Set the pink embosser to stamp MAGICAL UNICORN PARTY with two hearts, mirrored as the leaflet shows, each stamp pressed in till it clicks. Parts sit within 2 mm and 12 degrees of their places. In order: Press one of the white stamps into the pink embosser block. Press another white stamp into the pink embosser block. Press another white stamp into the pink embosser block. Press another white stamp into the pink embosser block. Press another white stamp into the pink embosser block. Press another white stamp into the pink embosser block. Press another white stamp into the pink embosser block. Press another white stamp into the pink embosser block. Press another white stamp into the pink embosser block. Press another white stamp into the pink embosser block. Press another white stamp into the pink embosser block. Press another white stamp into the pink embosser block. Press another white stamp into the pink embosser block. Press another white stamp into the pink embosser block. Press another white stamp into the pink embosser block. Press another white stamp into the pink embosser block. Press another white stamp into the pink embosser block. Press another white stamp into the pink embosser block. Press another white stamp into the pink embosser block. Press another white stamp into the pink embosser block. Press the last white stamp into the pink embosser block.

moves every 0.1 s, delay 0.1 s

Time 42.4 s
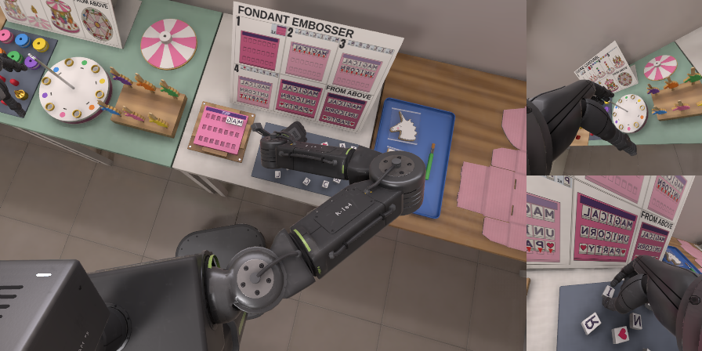C579 R516719329485597521581499559013t512522604i513557605m506537562r492534555l482533550e561637276 L376638325500600500517500401081t513510603i518411604m503410605r489410602l476412586e329597245

hold
Rt500502500i500499500
Rt500504500i500496500
R500500499t500504500
Rt500504500i500496500
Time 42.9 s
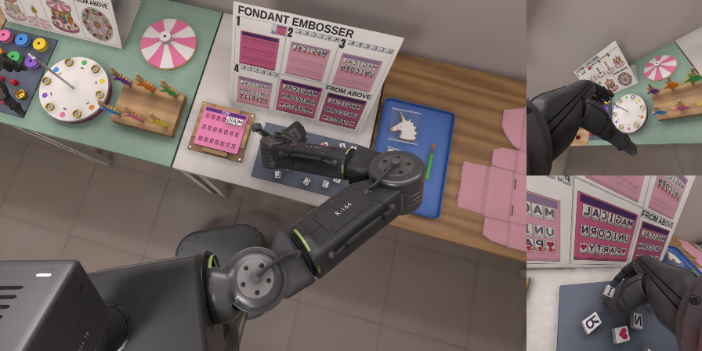C579 R516719329485597521581499559011t512523604i513556605m506537562r492534555l482533550e561638276 L376638325500600500517500401081t513510603i518411604m503410605r489410602l476412586e329597245

Rt500501500i500499500
Rt501505499i501495499m500500499l500500499
Rt501510497i502490497m500500497r500500498l500500498
Rt501513496i502488496l501500498
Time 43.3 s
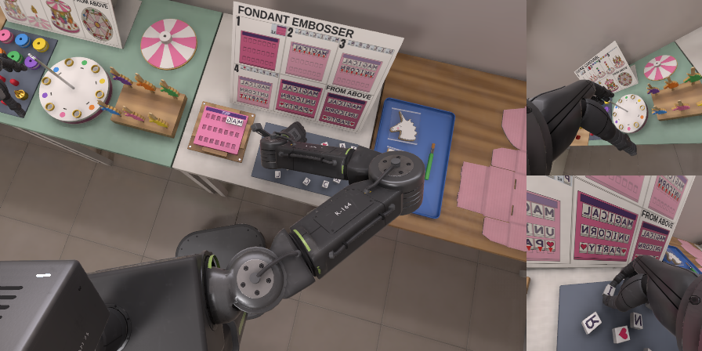C579 R516719329485597521581499559008t513525604i513554605m506537562r492534555l482533550e561638276 L376638325500600500517500401081t513510603i518411604m503410605r489410602l476412586e329597245

R500499499m500500497r500500498l501500498
R500496499t501513496i501488496m500500497r500500498l501501498
R499493499r500500498
R499487499m500500497r500500498l500500498
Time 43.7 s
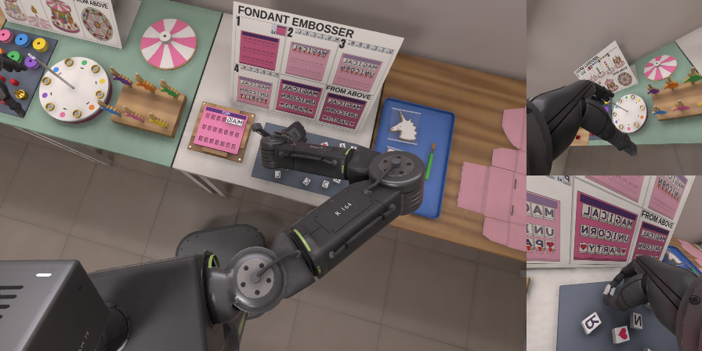C579 R516718329485597521581499559007t513526604i513553605m506537557r492534552l483533547e561637276 L376638325500600500517500401081t513510603i518411604m503410605r489410602l476412586e329597245

R497481500500498500500
R484474503500493500500m500500498r500500498l500500498
R468470507500487500500m500500498r500500498
R452474511500481500500e487493521
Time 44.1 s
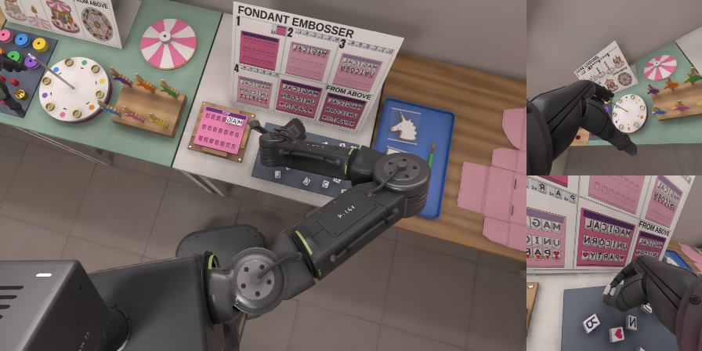C579 R514712330484597521578499562007t513526604i513553605m506537555r492534550l482533545e562636275 L376638325500600500517500401081t513510603i518411604m503410605r489410602l476412586e329597245

R444480514500477500500m500501498r500501498l500501499e481494528
R440488515500475500500e476496532
R438492516500475500500e472497534
R438497515500475500500
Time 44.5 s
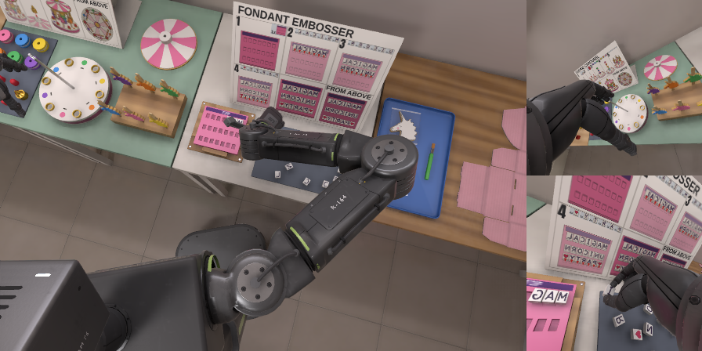C579 R495706334480597516560499580007t513526604i513553605m506538553r492535548l482534544e556634283 L376638325500600500517500401081t513510603i518411604m503410605r489410602l476412586e329597245

R438500515500475500500r500501499l500501499
R443505514500476501500
R449509512500479501500
R464513508500485501500e477506517
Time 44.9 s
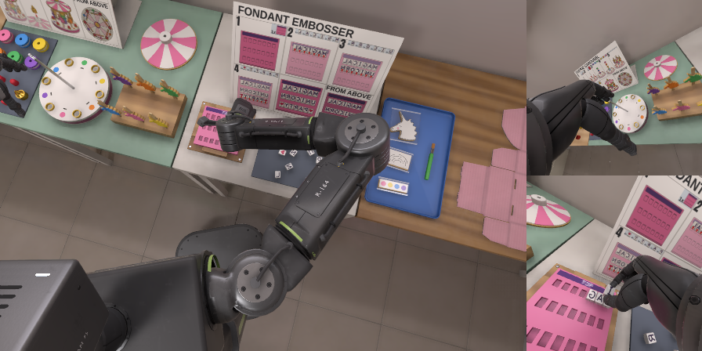C579 R473707339477597508533500594007t513526604i513553605m506538553r492536547l482535543e543635295 L376638325500600500517500401081t513510603i518411604m503410605r489410602l476412586e329597245

R478514504501491501500e484506511
R491512501
R497509500
hold
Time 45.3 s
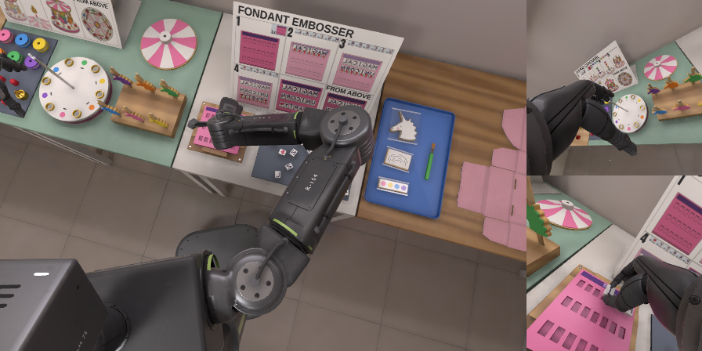C579 R467711340475597507526500597007t513526604i513553605m506538553r492536547l482535543e539637298 L376638325500600500517500401081t513510603i518411604m503410605r489410602l476412586e329596245

R501502499500500500500
hold
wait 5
R501502500
R501504500500501500500
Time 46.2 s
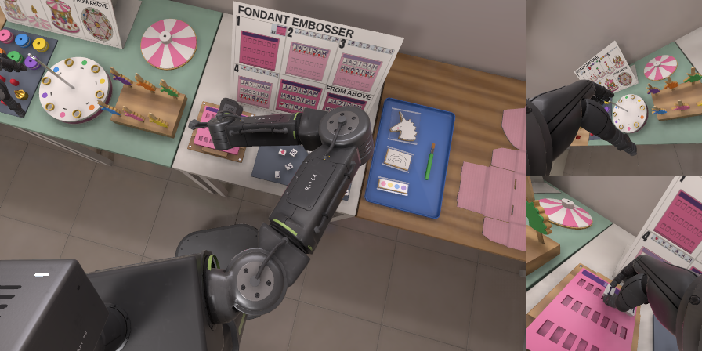C579 R468712340475597507525500597007t513526604i513553605m506538553r492536547l482535543e539637298 L376638325500600500517500401081t513510603i518411604m503410605r489410602l476412586e329597245

R501507499
R501508499
R501508499
R500507500
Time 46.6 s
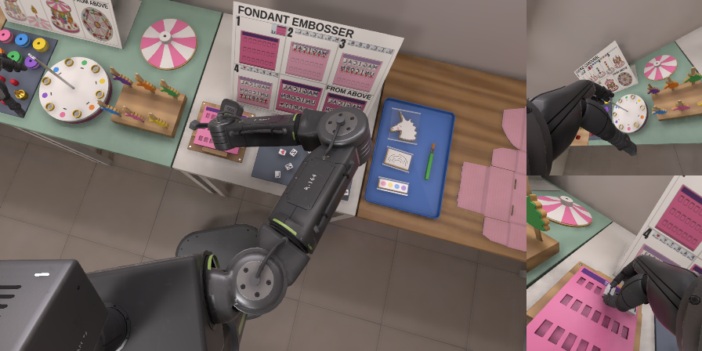C579 R468714340475597507526500596007t513526604i513553605m506538553r492536547l482535543e539639298 L376638325500600500517500401081t513510603i518411604m503410605r489410602l476412586e329597245

R500506499
R500505499
hold
hold
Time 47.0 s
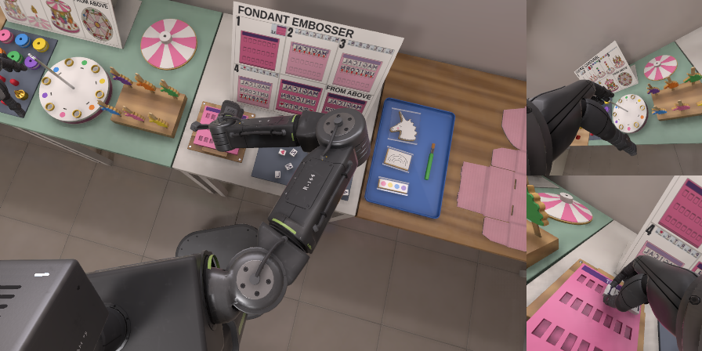C579 R468716341475597507526500596007t513526604i513553605m506538553r492536547l482535543e538640298 L376638325500600500517500401081t513510603i518411604m503410605r489410602l476412586e329596245

hold
Rt501510497i502491497
R500500499t500503499i500497499
R500499499t500499500i500501500
R500498499t500499500i500501500
R500495499t500498500i500502500
R502491499t500499500i500501500
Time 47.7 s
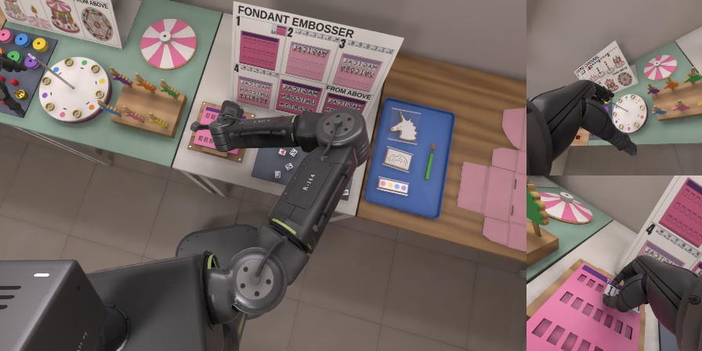C579 R468716341475597507526500596010t513524604i513555605m506538553r492536547l482535543e538640298 L376638325500600500517500401081t513510603i518411604m503410605r489410602l476412586e329597245

R509483497501501500500
R520477495500502500500t500499500m500500501r500499501l500499501e518486489
R537476492500505500500m500499504r500499504e531482479
R553479489500507500500t500498500m500498506r500499503l500498504e540483468
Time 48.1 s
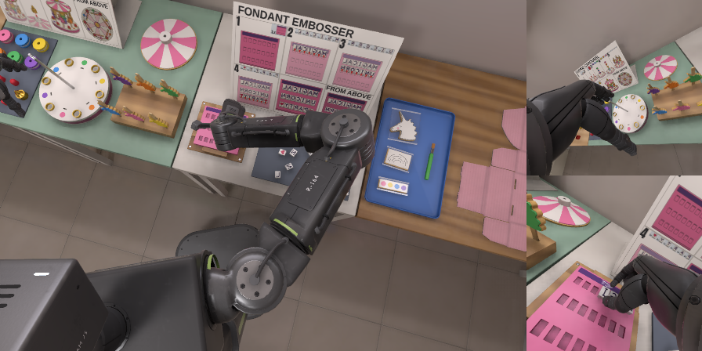C579 R470712340475597508527499596011t512523604i513556605m506538553r492536547l482535543e541638296 L376638325500600500517500401081t513510603i518411604m503410605r489410602l476412586e329597245

R564485484500508500500i500501500m500499506r500499506l500499503e546487457
R568489480500509500500m500498504
R567493474500509500500m500499503l500500501
R564495468500509500500m499500502l500500501
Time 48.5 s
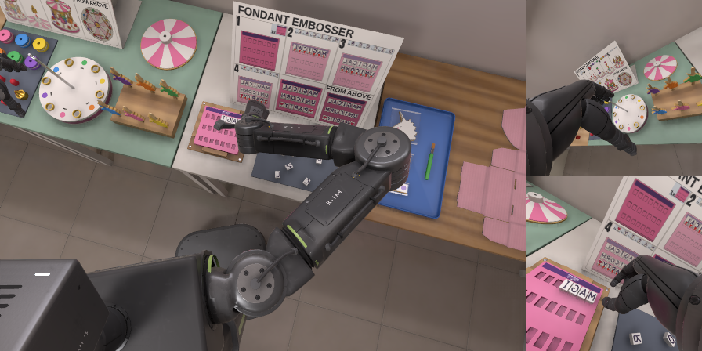C579 R489706336476597510535499594012t512522604i513557605m506536559r492534553l482533546e556633284 L376638325500600500517500401081t513510603i518411604m503410605r489410602l476412586e329597245

R559498460500509500500r500500501
R554500454499509500500l501500501
R548502448499509500500m500501501l501500503
R544504443499509500500
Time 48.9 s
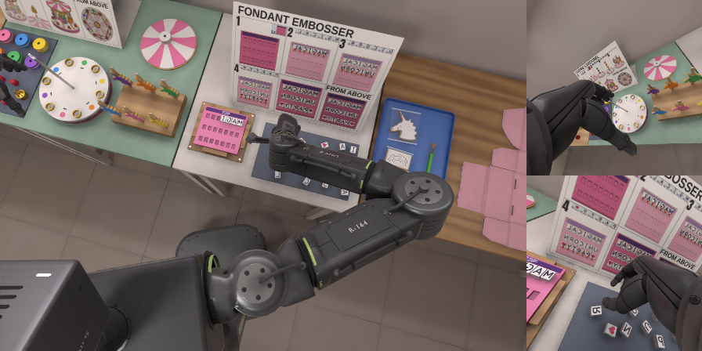C579 R510705325477596512544499590012t512522604i513557605m505536561r492534555l482533547e569632262 L376638325500600500517500401081t513510603i518411604m503410605r489410602l476412586e329597245

R539506439500509500500
R534509438500509500500
R529514441500508500500
R524519447499507500500e499485462
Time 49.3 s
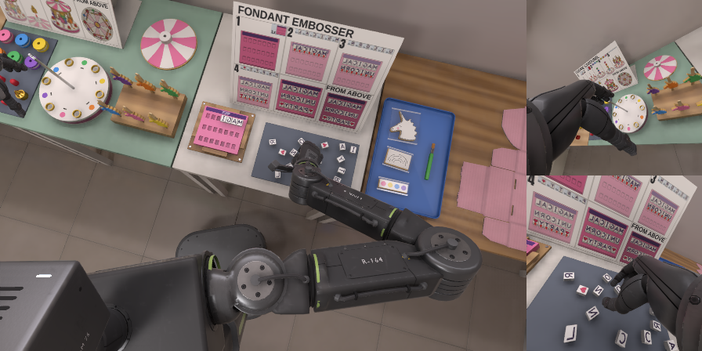C579 R524707306478596514553500585013t512522604i513557605m505536562r492534555l482533550e574630238 L376638325500600500517500401081t513510603i518411604m503410605r489410602l476412586e329597245

R516519463e498489485
R508515480e500492500
R503509493
hold
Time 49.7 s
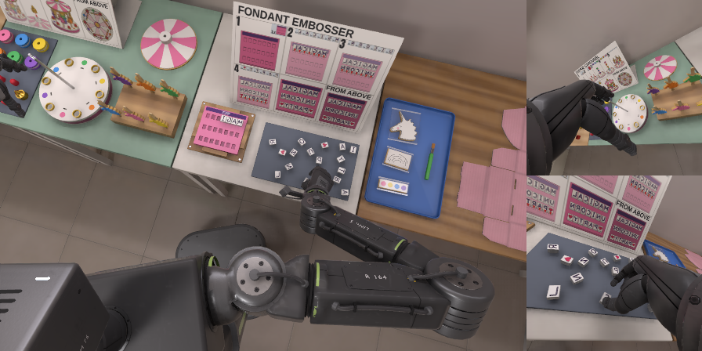C579 R530713292479596515558500581013t512522604i513557605m505536562r492534555l482533550e574626229 L376638325500600500517500401081t513510603i518411604m503410605r489410602l476412586e329597245

hold
hold
R500504498501500499500
R500509498
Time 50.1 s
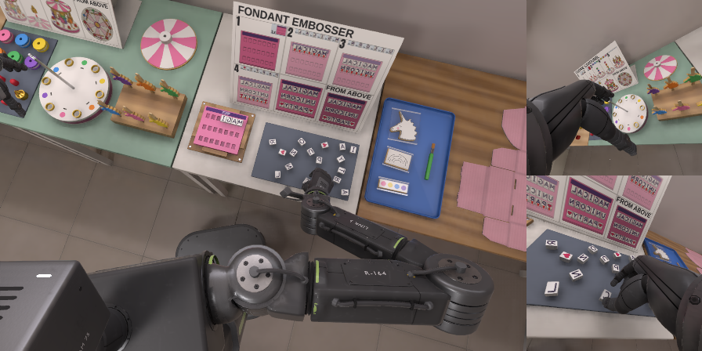C579 R530714292479597515558500581013t512522604i513557605m505536562r492534555l482533550e574626230 L376638325500600500517500401081t513510603i518411604m503410605r489410602l476412586e329597245

R500512499e500503515
R500512499e500502517
R500509499
R499506499
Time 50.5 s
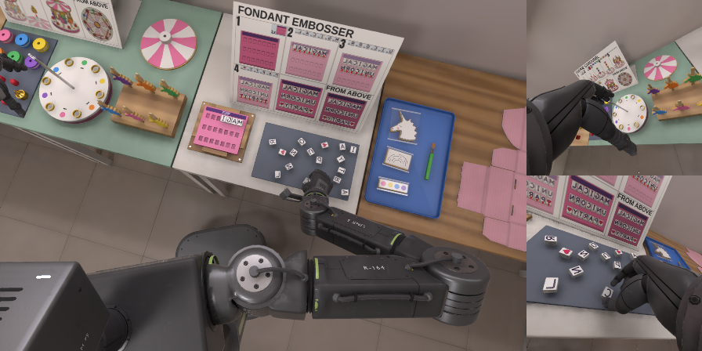C579 R531717292479597516558499581013t512522604i513557605m505536562r492534555l482533550e574627234 L376638325500600500517500401081t513510603i518411604m503410605r489410602l476412586e329597245

hold
hold
hold
Rt500502500i500499500
Rt500504500i500497500
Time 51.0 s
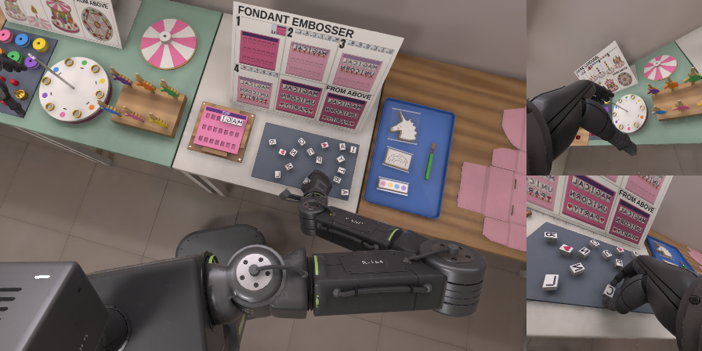C579 R530719292479597516558499581013t512522604i513557605m505536562r492534555l482533550e574627236 L376638325500600500517500401081t513510603i518411604m503410605r489410602l476412586e329596245

hold
Rt500504500i500497500
Rt500504500i500496500
Rt500502499i500497499
Rt501507498i501493498m500500498r500500498l500500498
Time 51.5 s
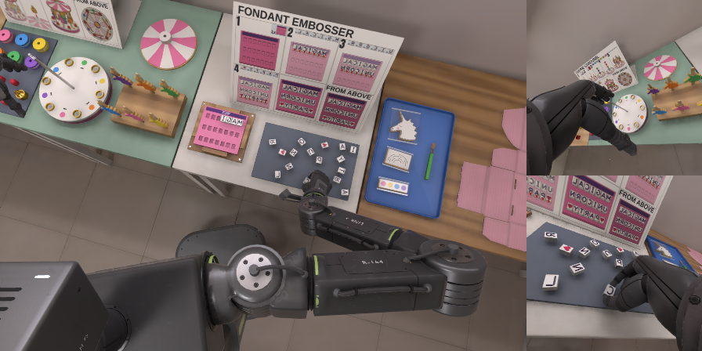C579 R530719292479597516558499581008t512525604i513555605m505536562r492534555l482533550e574627236 L376638325500600500517500401081t513510603i518411604m503410605r489410602l476412586e329596245

Rt501512496i502488496m500500497
R500499499r500500497
R500497499t501512496m500500497l501500498
R500493499m500500497r499500498
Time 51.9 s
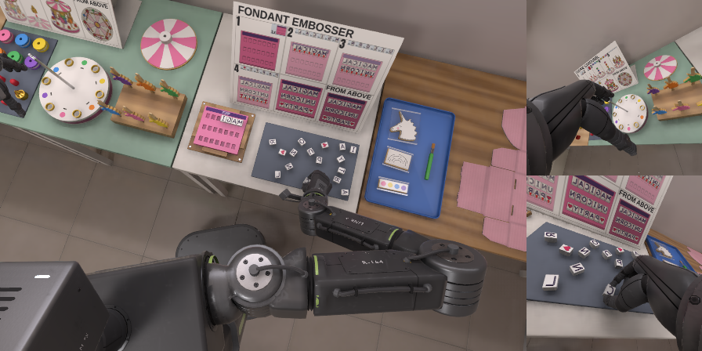C579 R530719292479597516558499581007t512526604i513554605m505537560r492534553l482533548e574627236 L376638325500600500517500401081t513510603i518411604m503410605r489410602l476412586e329596245

R499485500r499500498l501500498
R497478503500499500500m500500497r500500498l500500498
R490472517500498500500
R482470534500496500500m500500498r500500498l500500498
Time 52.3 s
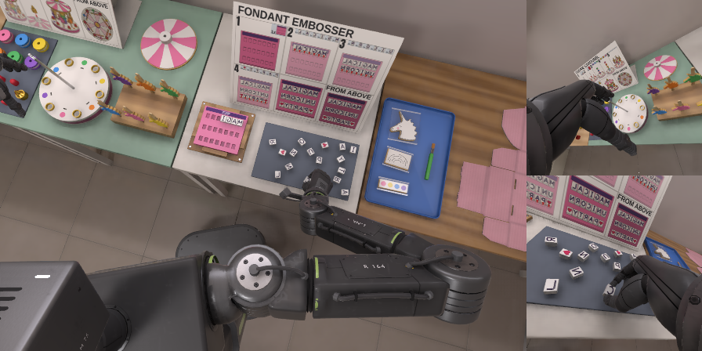C579 R530715292479597515558499581006t512526604i513554605m505537556r492534551l483533546e574626233 L376638325500600500517500401081t513510603i518411604m503410605r489410602l476412586e329596245

R473474548500494500500m500500498r500500498
R468479555500493500500
R464485557501492500500
R462487556501492500500i501488497m500501499r500501499l500501499
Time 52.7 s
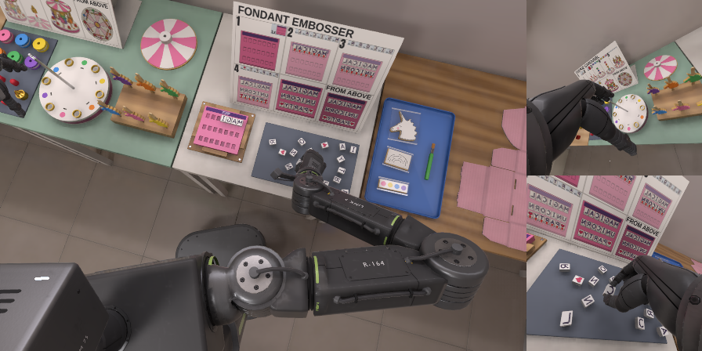C579 R523707305479597514554500584006t512526604i513554605m505537554r492534549l482533544e574628241 L376638325500600500517500401081t513510603i518411604m503410605r489410602l476412586e329596245

R458490552501492500500
R453492549501492500500
R448495544500491500500
R444497540500491500500t501511497i502488496r499501499l500501499e468512562
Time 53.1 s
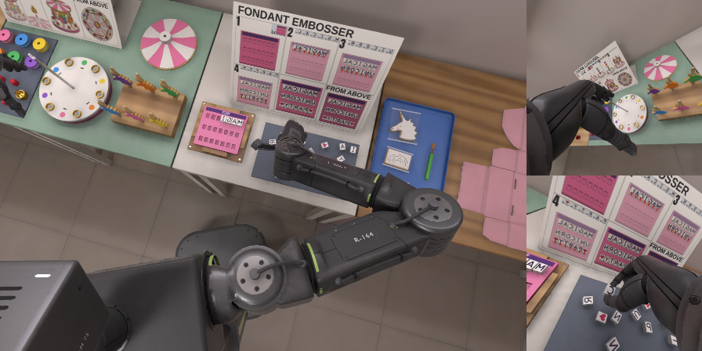C579 R510704324477597512546500589007t513527604i513554605m505538553r492534548l482534543e569634260 L376638325500600500517500401081t513510603i518411604m503410605r489410602l476412586e329596245

R440499534501491500500e465510559
R438501528501492500500
R435504522501492500500
R435506517501492500500
